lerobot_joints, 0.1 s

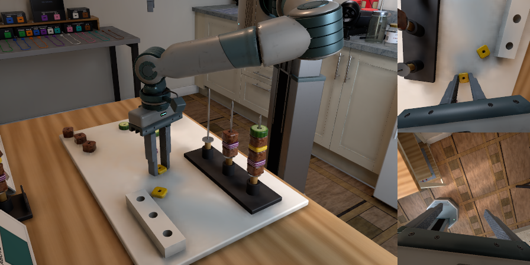R joints -19 128 25 123 -58 73 -130, 450 -368 294, 0 0 -100, -14 -99 0, 128. L joints 86 75 -100 97 -93 76 -30, 528 547 29, -1 0 -100, 79 61 0, 30. Torso joints 723. Base. Camera 591 1272 496, -20 -87 -46, -98 21 1
{"right_j1.pos": -18.8, "right_j2.pos": 128.0, "right_j3.pos": 24.7, "right_j4.pos": 122.8, "right_j5.pos": -58.3, "right_j6.pos": 72.5, "right_j7.pos": -129.9, "right_grip.pos": 100, "left_j1.pos": 85.6, "left_j2.pos": 74.7, "left_j3.pos": -99.9, "left_j4.pos": 97.4, "left_j5.pos": -93.0, "left_j6.pos": 76.4, "left_j7.pos": -29.5, "left_grip.pos": 24, "t1.pos": 722.6, "forward.pos": 0.0, "left.pos": 0.0, "turn_left.pos": 0.0}

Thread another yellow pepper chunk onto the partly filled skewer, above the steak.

{"right_j1.pos": -18.8, "right_j2.pos": 128.0, "right_j3.pos": 24.7, "right_j4.pos": 122.8, "right_j5.pos": -58.3, "right_j6.pos": 72.5, "right_j7.pos": -129.9, "right_grip.pos": 100, "left_j1.pos": 86.3, "left_j2.pos": 75.0, "left_j3.pos": -99.5, "left_j4.pos": 97.8, "left_j5.pos": -92.8, "left_j6.pos": 77.4, "left_j7.pos": -29.4, "left_grip.pos": 22, "t1.pos": 722.6, "forward.pos": 0.1, "left.pos": -0.1, "turn_left.pos": 0.0}
